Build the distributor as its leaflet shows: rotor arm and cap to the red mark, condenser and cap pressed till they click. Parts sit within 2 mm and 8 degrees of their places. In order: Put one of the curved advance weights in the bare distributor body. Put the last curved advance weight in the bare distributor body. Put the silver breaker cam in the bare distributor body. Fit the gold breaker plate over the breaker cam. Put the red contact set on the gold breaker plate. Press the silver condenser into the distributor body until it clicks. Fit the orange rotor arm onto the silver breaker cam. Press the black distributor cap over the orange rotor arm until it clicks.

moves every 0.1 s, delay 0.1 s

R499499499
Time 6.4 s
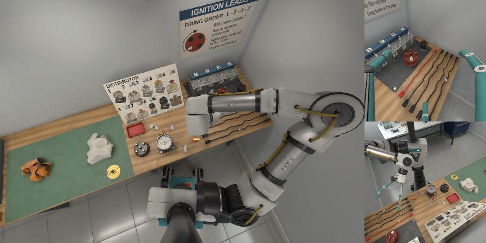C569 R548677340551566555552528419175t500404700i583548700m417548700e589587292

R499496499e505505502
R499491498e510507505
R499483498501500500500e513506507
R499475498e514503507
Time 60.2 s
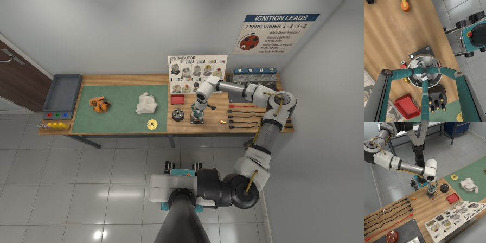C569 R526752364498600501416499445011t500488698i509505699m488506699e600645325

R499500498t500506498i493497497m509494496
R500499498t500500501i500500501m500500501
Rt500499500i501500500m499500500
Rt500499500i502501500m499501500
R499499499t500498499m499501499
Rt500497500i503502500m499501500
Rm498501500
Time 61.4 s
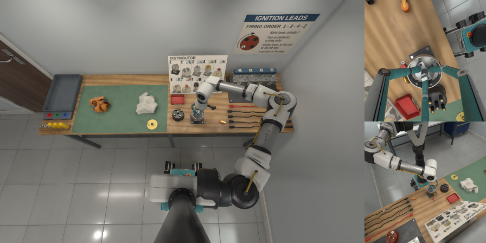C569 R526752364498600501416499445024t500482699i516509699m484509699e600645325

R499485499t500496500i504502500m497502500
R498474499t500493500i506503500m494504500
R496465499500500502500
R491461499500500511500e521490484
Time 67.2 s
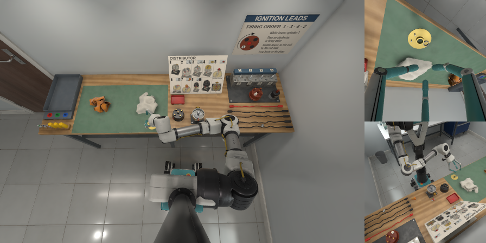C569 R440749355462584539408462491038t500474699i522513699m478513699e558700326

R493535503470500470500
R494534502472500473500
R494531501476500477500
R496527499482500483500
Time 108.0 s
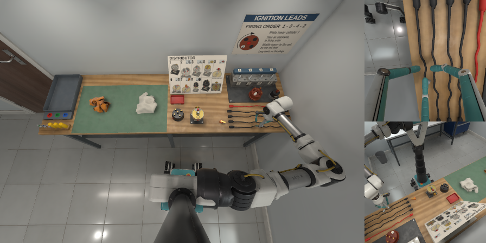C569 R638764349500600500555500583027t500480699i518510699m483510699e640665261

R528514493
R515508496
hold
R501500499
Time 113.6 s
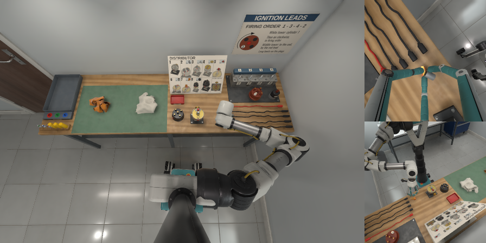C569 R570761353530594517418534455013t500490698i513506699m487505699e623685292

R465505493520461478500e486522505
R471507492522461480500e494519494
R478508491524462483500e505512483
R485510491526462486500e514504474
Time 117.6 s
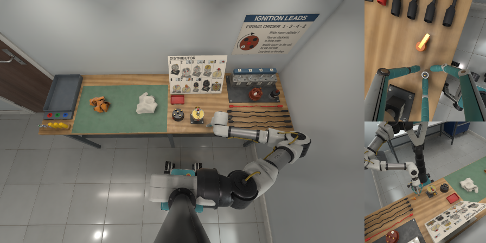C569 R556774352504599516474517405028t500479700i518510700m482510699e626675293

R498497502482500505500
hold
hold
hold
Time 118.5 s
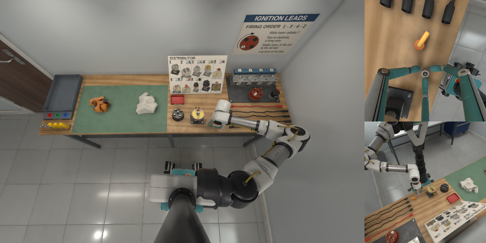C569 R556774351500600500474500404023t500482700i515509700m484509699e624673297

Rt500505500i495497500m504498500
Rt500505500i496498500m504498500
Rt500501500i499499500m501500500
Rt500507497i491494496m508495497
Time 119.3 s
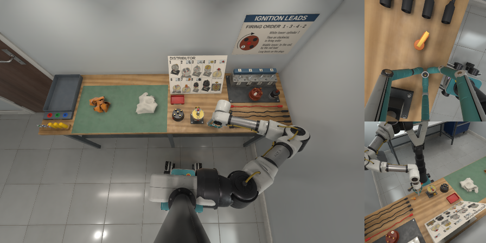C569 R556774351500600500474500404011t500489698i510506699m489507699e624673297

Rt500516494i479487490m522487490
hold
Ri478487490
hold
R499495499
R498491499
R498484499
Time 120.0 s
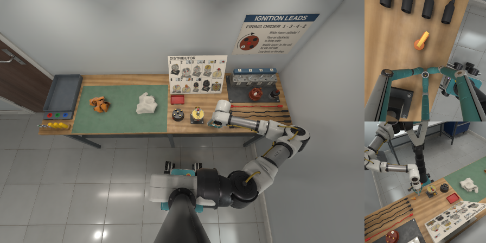C569 R556773351500600500474500404011t500489698i510506699m489507699e625672297

R497478500500502500500
R495467501500509500500
R490456502500517500500e502481504
R479447504500527500500
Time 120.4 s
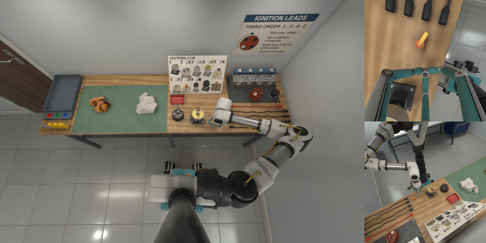C569 R554764351500600500466500406011t500489698i509506699m489507699e625669297

R467442507500535500500
R453446510499541500500
R444455512499542500500t500518493i476485488m525484487
R441469513499538500500t500521492i473483487m528483486
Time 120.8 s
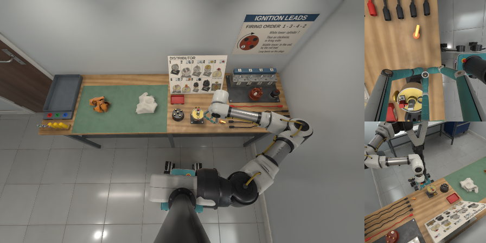C569 R542747355500600501432500427011t500489698i509506699m489507699e619664307

R444482513500531500500t500522491i472483485m529482485
R456495510500521500500
R469503506
R482505503500505500500
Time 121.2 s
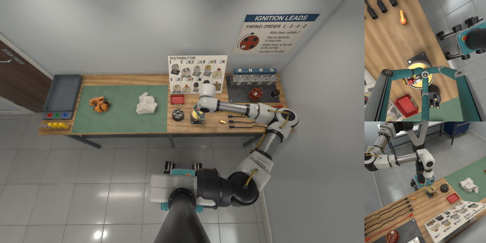C569 R528744358500600500414500449010t500489698i509506698m489507699e609665317

hold
hold
hold
hold
hold
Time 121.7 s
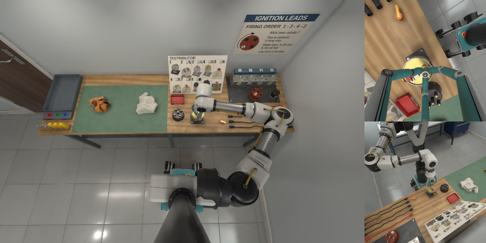C569 R526745358500600500413500450010t500489698i509506698m489507699e608666318

R500500498500500501500
R501501498501500502500
R501502498
R501503499
R500504499500500501500
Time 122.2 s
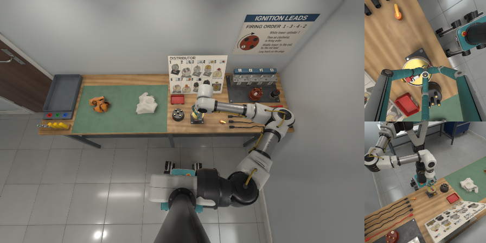C569 R526745358498600501413499450010t500489698i509506698m489507699e609667317

R499505499
R499505499
R499505499
R499505499
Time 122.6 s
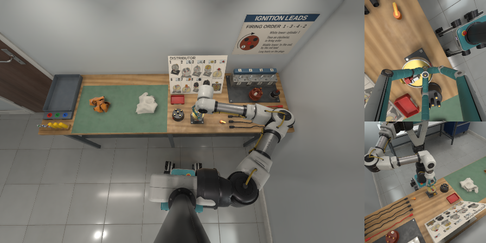C569 R526747358497600501413498450010t500489698i509506698m489507699e609668316

R499505499
hold
hold
R499500499
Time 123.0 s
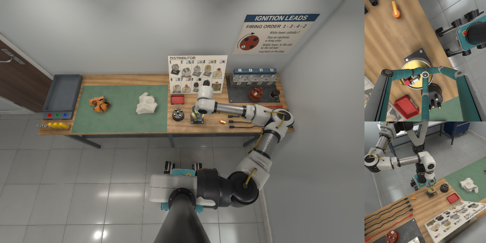C569 R526749358497600501413498450010t500489698i509506698m489507699e609669316

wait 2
R499502499
R499504499
R499506499
R499508499t500521492i472483486m530482484
R499510499e500503499
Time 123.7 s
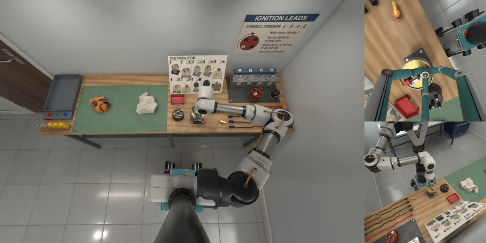C569 R526749359497600501413498450010t500489698i509506698m489507698e609669317

R499511499e502502498
hold
Rt500522491m528483487
hold
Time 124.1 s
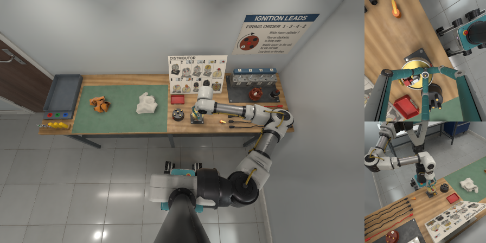C569 R526750360497600501413498450010t500489698i509506698m490507698e609669318

hold
R499506499
R499503499
R499500499
R499499498t500517494i478487490m522487490
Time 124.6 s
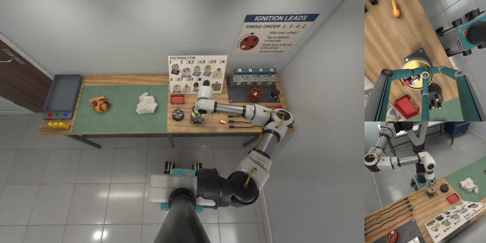C569 R526749359497600501413498450010t500489698i509506698m489507698e609668317

R499499498t500506498i492495497m508495497
R499499498t500499500i501500500m500501500
Rt500499500i501500500m499500500
Rt500499500i501501500m499501500
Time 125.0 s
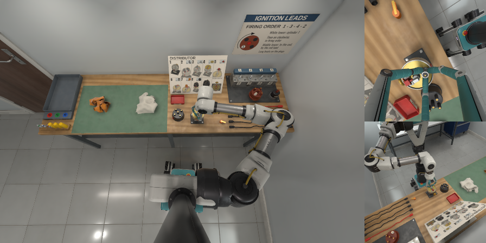C569 R526749358498600501413498450015t500487698i511507699m487508699e609668316

R499499499t500498500i502501500m499501500
hold
hold
Rt500501500
Rt500499500i502501500m499500500
R499498499t500498501i503501501
Rt500497501m498501500
Rt500497501m498501501
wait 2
R499492499i501501500
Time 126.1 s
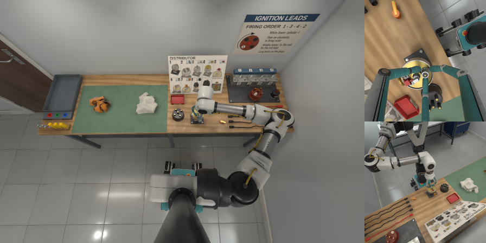C569 R526749358498600501413498450024t500482699i515509700m484510700e609668316

R500483499t500497500i503502500m498501500
R505471499t500495500i505503500m496502500
R515465499500499500500
R536475499500497499500i502501500
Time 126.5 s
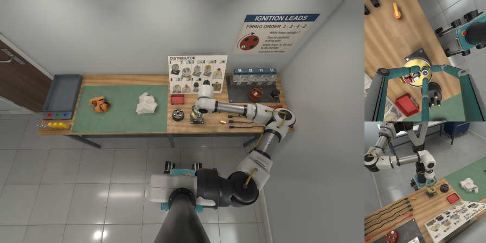C569 R527744358497600501413498450032t500478699i519511700m481511700e611665315

R556492499500495499500
R569513499500493499500
R573529499500492499500e537502455
R571541500500491498500
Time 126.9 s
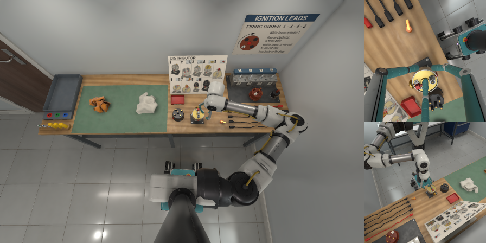C569 R544742359498600501416499445034t500477699i520512700m480512700e622663304

R567548499500492498500
R556549499500493498500
R545547499500494498500
R530539499
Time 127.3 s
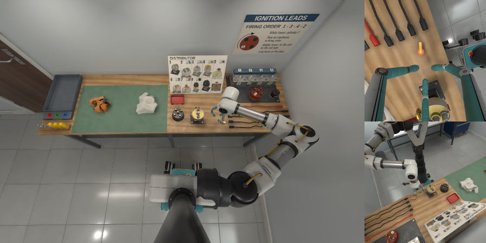C569 R564757359499600500421499438034t500477699i520512700m480512700e628667294

R518530499
R508518499
R503509499
hold
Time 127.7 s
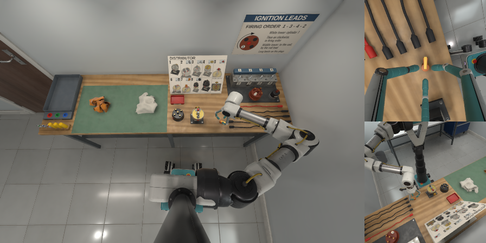C569 R571767359500600500423500436034t500477699i520512700m480512700e628669292

hold
hold
hold
R498503498
R498508498
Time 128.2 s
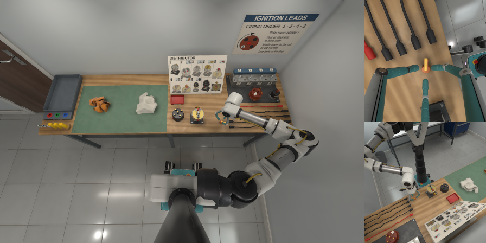C569 R571767359500600500423500436034t500477699i520512700m480512700e628669292

R498514498
R498517498
R499516499500501500500
R499513499
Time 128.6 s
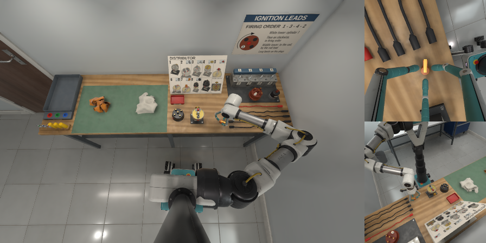C569 R571772358500600500423500436034t500477699i520512700m480512700e628672292

hold
R499503499
hold
hold
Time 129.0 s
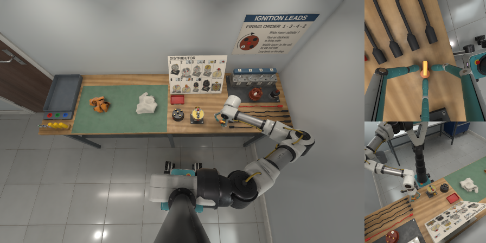C569 R571775358500600500422500437034t500477699i520512700m480512700e627673293

hold
Rt500502500i497498500m503498500
Rt500504500i495497500m505497500
Rt500504500m505497500
Rt500504500i495497500m505497500
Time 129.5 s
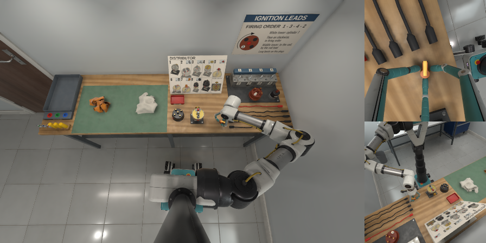C569 R571775358500600500422500437025t500480699i516509700m484509700e627673293

Rt500504500
Rt500504500
Rt500504498i494496497m507496497
Rt500508497i487492495m514492495
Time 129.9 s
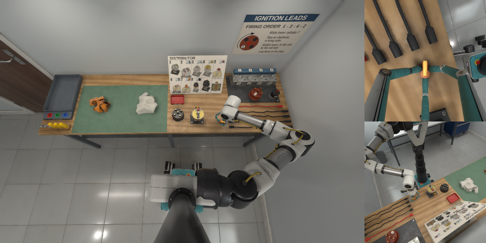C569 R571775358500600500422500437020t500483699i514508700m486508700e627673293

Rt500512495i482490492m518489492
Ri483491493m517490493
hold
hold
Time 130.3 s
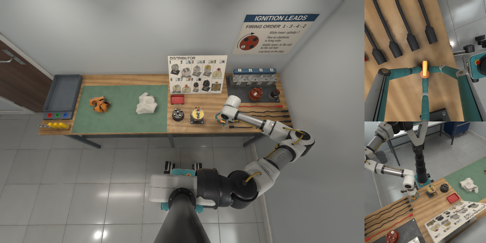C569 R571775358500600500422500437017t500484698i513507699m488507699e627673293

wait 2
R499498499
R499495499
R499490499
R498483499
R495476500500503500500e503489500
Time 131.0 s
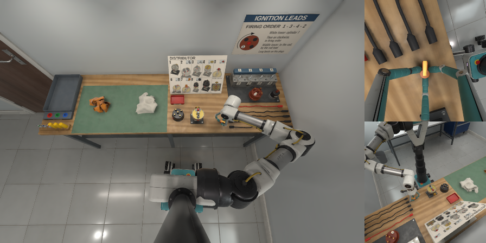C569 R571773358500600500423500437017t500484698i513507699m488507699e628672292

R487465501500511500500e502486503
R478456502500520500500
R466448504500532500500
R455445505500541500500
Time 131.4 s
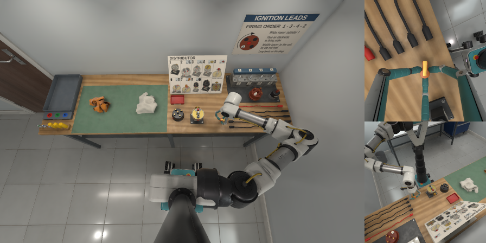C569 R567762359500600500415500448017t500484698i513507699m488507699e627667295

R447447507500548500500
R442451507499550500500e475491536
R437456508499551500500e469493540
R434461508500550500500e464493542
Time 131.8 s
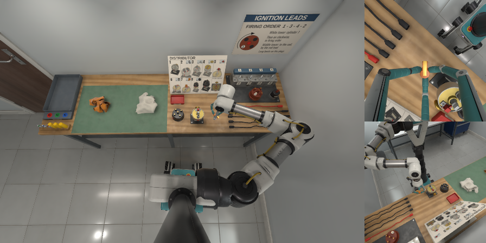C569 R550746361500600500400500496017t500484698i513507699m488507699e620665306

R434471508500544500500e462497540
R440481507500536500500e463500535
R454495505500524500500e471504525
R469505503500514501500
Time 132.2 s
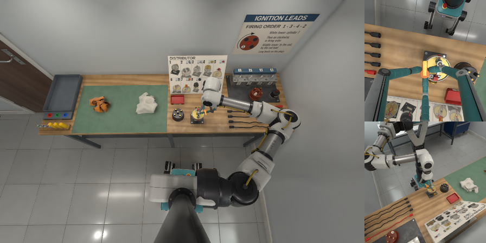C569 R531738364500600500409500541017t500484698i513507699m488507699e608665318

R484508501t500511497i485490494
hold
hold
hold
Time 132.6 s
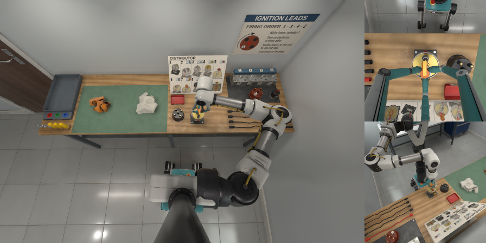C569 R526740365500600500413500549017t500483698i513507699m488507699e606666319

hold
R498499499
R498500499499500499500
R497502500
R497504500498500499500
R498505500
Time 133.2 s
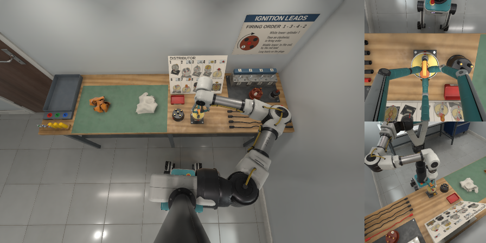C569 R525740365500600499413501549017t500483698i513507699m488507699e605666320

R499505500
R499505499
R499505499
R499505499
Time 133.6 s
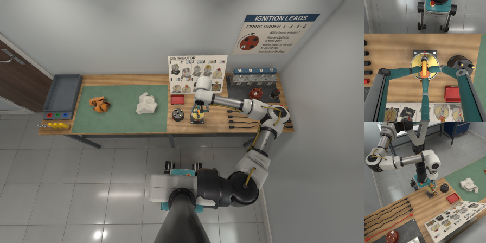C569 R525742365500600498413501549017t500483698i513507699m488507699e604667320

R499505499i484491494m516489493
R499505499
R498506499
R499505499
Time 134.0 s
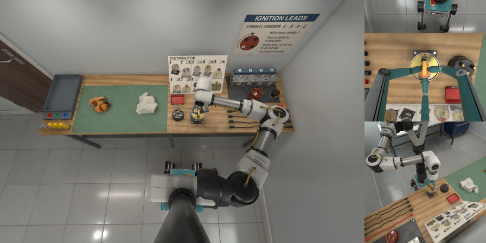C569 R525744365500600498413501549017t500483698i513507699m487507699e604668320

R499504499
hold
hold
R499499498t500509497i488493495m512492495
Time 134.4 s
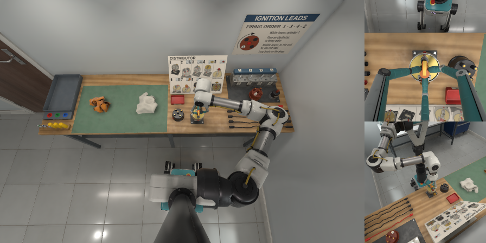C569 R525746365500600498413501549018t500483698i513507699m487507699e604669320

R498498498500500499500t500503499i496498499m504497499
Rt500499500i501500500m499500500
Rt500499500i501501500m499501500
Rt500498500i502501500m499501500
Rt500498500i502501500m499501500
